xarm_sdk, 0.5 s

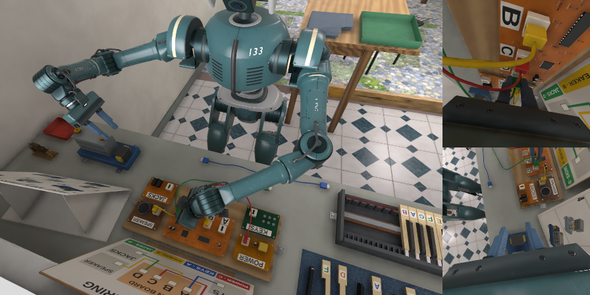R 425 -341 219, 0 50 -87, 100 0 0, 38. L 553 -52 60, -1 -57 -82, 100 1 -2, 19. Base. Camera 768 203 770, -56 -24 -79, -34 94 -5
right.set_servo_cartesian([424.6, -340.6, 219.3, 179.8, -29.9, 90.3])
right.set_gripper_position(293)
left.set_servo_cartesian([553.2, -52.0, 59.5, -178.3, 35.1, 91.6])
left.set_gripper_position(147)
base.move(0.0, 0.0, 0.0)

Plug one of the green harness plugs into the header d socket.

right.set_servo_cartesian([424.9, -340.8, 219.0, 179.9, -29.9, 90.3])
left.set_servo_cartesian([552.9, -53.0, 36.9, -178.3, 35.0, 91.6])
left.set_gripper_position(69)
base.move(-0.1, -0.2, 0.0)
